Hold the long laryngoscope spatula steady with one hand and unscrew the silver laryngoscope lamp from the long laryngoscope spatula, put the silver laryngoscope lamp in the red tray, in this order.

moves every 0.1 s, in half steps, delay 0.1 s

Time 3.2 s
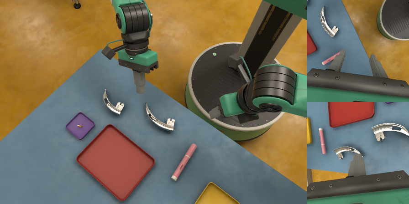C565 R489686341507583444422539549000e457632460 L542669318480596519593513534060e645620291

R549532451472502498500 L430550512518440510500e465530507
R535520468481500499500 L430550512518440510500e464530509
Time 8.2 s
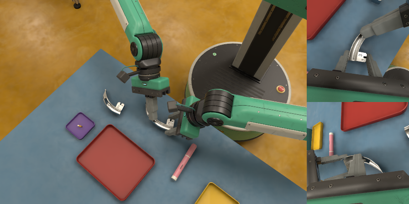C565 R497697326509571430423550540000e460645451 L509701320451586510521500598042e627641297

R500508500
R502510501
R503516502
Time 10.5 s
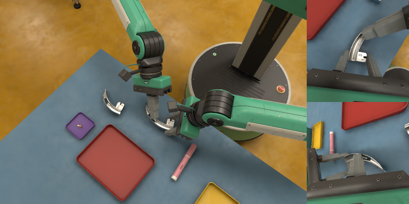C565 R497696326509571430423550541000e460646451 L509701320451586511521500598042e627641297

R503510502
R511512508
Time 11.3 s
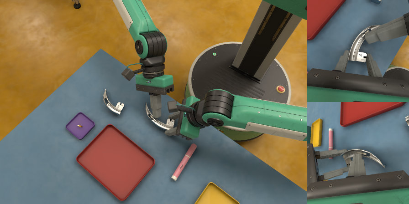C565 R499698328509571430423550541000e460646452 L509701320451586511521500598042e627641297

R485494487
R495508494
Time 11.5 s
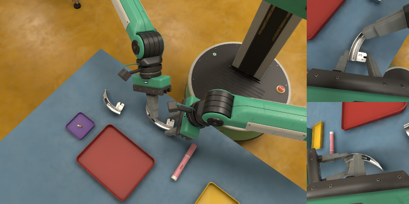C565 R497696326509571430423550541000e460645451 L509701320451586510521500598042e627641297

R503512502
R511512508
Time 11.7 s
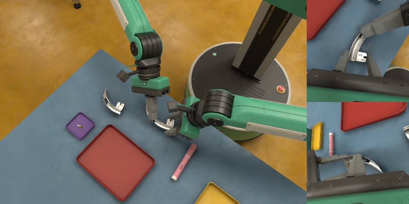C565 R497697326509571430423550540000e460645451 L509701320451586510521500598042e627641297

R515514510
R516514512
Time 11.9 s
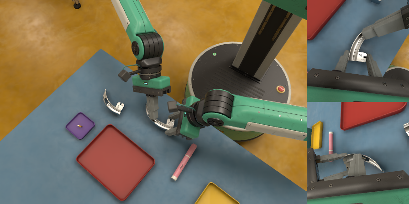C565 R498698327508570430423550540000e460645451 L509701320451586510521500598042e627641297

R513506509
R508494506
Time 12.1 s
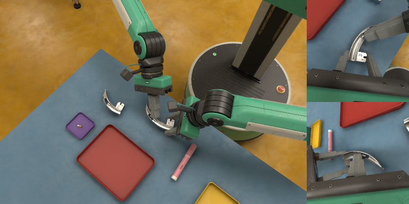C565 R499698328508570429423550540000e460646452 L509701320451586510521500598042e627641297

R495484497
R485482487
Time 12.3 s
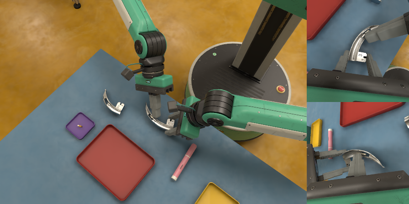C565 R499698328509571430423550541000e460646452 L509701320451586511521500598042e627641297

R486492488
R495504494
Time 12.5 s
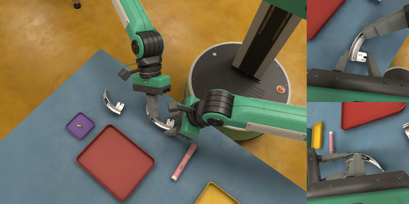C565 R497696327509571430423550541000e460645452 L509701320451586510521500598042e627641297

R503508500
R507508505
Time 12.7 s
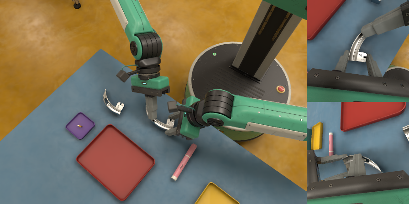C565 R496697326509571430423550541000e460645451 L509701320451586510521500598042e627641297

R510510507
R511510508
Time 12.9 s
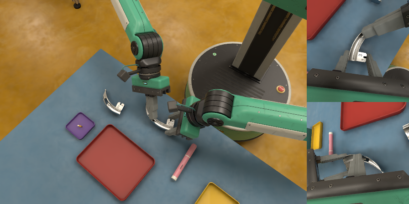C565 R497697327509570430423550540000e460645451 L509701320451586510521500598042e627641297

R511510508
R511510505
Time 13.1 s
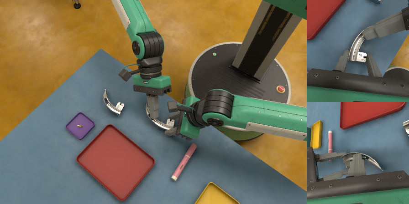C565 R498698328508570430423550540000e460646452 L509701320451586510521500598042e627641297

R509508504
hold
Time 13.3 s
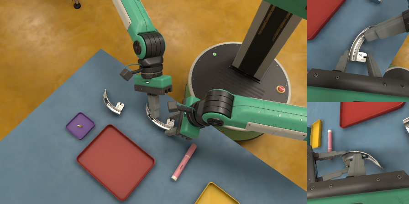C565 R498698328508570429423550540000e460646452 L509701320451586510521500598042e627641297

hold
hold
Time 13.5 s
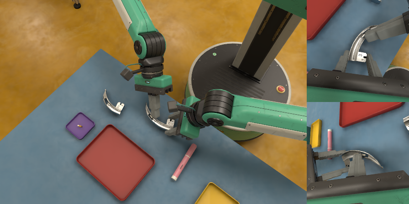C565 R499699328508570430423550540000e460647452 L509701320451586510521500598042e627641297

R506498502
R506492502
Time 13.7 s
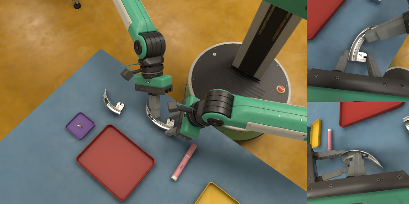C565 R499699328508571430423550540000e460647452 L509701320451586510521500598042e627641297

R496484495
R485482487
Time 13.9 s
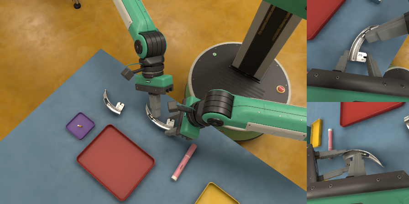C565 R499698328509571430423550541000e460646452 L509701320451586511521500598042e627641297

R488492486
R496504492
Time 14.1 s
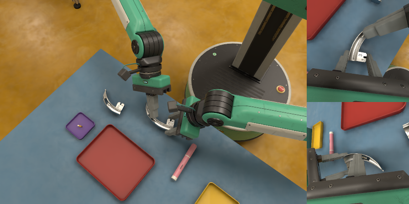C565 R497696327509571430423550541000e460645452 L509701320451586511521500598042e627641297

R502508501
R505506506
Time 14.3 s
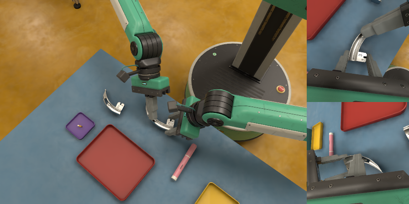C565 R497697326509571430423550540000e460645451 L509701320451586511521500598042e627641297

R509510509
R510508507
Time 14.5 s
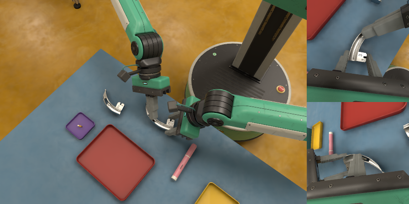C565 R497697327509571430423550540000e460646451 L509701320451586510521500598042e627641297

R510508507
R510508507
